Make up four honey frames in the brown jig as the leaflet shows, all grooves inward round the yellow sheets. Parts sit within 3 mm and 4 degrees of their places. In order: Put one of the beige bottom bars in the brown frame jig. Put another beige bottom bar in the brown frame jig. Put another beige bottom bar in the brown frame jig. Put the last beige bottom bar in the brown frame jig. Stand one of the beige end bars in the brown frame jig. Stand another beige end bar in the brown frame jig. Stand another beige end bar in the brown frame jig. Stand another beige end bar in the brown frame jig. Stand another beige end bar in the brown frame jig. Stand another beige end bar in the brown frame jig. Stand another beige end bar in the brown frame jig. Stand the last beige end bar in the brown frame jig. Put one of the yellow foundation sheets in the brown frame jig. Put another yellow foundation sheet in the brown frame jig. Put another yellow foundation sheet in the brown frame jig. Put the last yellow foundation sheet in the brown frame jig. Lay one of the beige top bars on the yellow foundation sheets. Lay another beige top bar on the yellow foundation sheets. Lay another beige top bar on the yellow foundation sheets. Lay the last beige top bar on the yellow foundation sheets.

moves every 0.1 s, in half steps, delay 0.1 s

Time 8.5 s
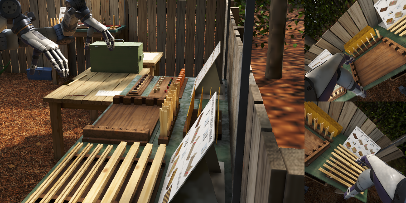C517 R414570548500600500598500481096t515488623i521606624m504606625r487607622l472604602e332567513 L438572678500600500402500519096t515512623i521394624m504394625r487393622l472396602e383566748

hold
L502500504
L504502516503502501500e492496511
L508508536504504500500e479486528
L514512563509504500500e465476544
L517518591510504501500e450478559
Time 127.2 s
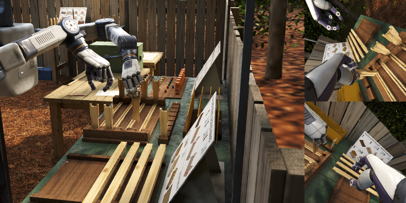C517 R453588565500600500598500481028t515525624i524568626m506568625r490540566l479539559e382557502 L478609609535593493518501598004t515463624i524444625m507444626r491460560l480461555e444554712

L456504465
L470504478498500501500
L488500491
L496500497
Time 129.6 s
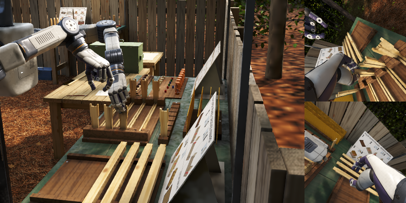C517 R453588565500600500598500481028t515525624i524568626m506568625r490540566l479539559e382557502 L469621602536593492520501598007t515465625i524443625m507443626r490460560l479462555e445558708

L500490500t500509500i501489500m500488500r500500501l500500501
L500478500t500511499i500488500m500487499r500500502l500500502e498484501
L503458501t500508500i499492500m500491499l500500503e496474502
L512444498t500503500i499497500m500497500r500500502l500499503e496474502
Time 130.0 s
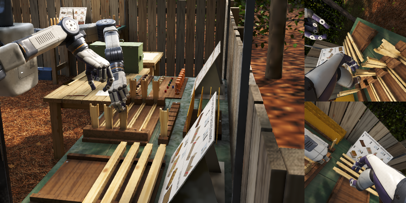C517 R453588565500600500598500481028t515525624i524568626m506568625r490540566l479539559e382557502 L470617602536593492520501598029t515475624i524431625m507431625r491460562l479461557e445555708

L545450494501500502500r500500502l500500502e501488488
L578466489m500501500r500500502l500500502
L598488488502498504500r500500502
L606498486
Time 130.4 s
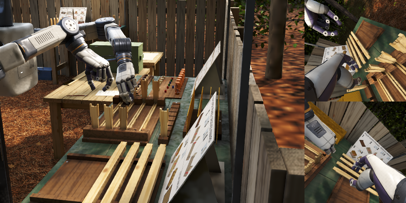C517 R453588565500600500598500481028t515525624i524568626m506568625r490540566l479539559e382557502 L483609600535593492520501598029t515475624i524431625m507431625r491460564l478461559e446556704

L603508485501498502500r500500502
L597512486e508530432
L586516490501498502500
L573516492
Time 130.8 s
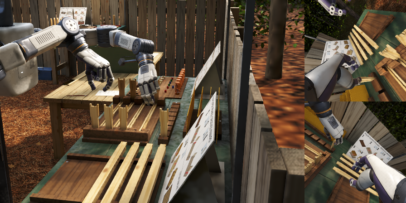C517 R453588565500600500598500481028t515525624i524568626m506568625r490540566l479539559e382557502 L504612598533594494518500598029t515475624i524431625m507431625r491460566l479461560e447562691

L551518493
L532512496
L515506499
hold
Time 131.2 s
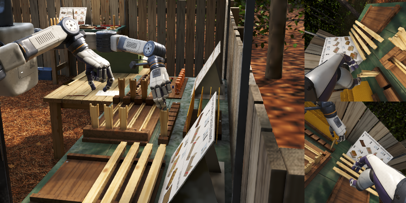C517 R453588565500600500598500481028t515525624i524568626m506568625r490540566l479539559e382557502 L510614597533594494518500598029t515475624i524431625m507431625r491460566l479461560e447566683

hold
hold
hold
L500508500t500495500i500504500m500505500
L500518500
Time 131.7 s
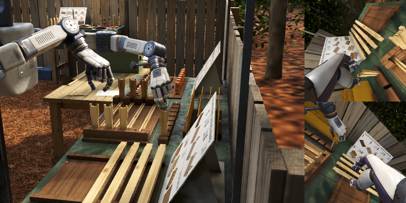C517 R453588565500600500598500481028t515525624i524568626m506568625r490540566l479539559e382557502 L510614597533594494518500598029t515475624i524431625m507431625r491460566l479461560e447566683

L500530500t500495500i500504500m500505500
L502538499t500496500i500504500m500505500
L502534499t500496500i500504500m500505500
L500524500t500496500i500504500m500505500
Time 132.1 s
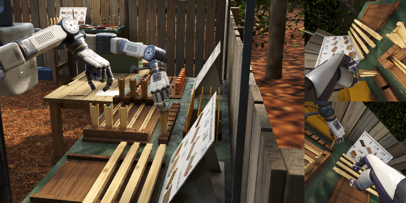C517 R453588565500600500598500481028t515525624i524568626m506568625r490540566l479539559e382557502 L510620597533594494518500598017t515469624i524437625m507438625r491460566l479461560e447570682

L498512501t500496500i500504500m500505500
Lt500496500i500504500m500505500
L500500500t500495500i500504500m500505500
Lt499500500i500505500m500501500
